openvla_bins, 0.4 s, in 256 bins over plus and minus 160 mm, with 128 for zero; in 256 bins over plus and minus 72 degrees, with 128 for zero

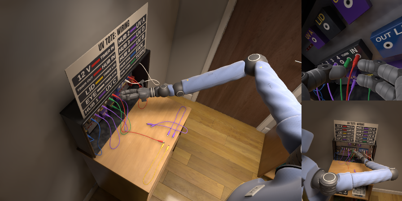R -182 -26 1188, -99 12 2, -1 -20 98, 19, tips 0 -22 158, 15 20 160, -15 20 160. Base. Camera 1132, 7 -61 -79

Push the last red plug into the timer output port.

192 138 115 118 153 121 33 128 128 128 128 128 128 128 128 128 128 128 128
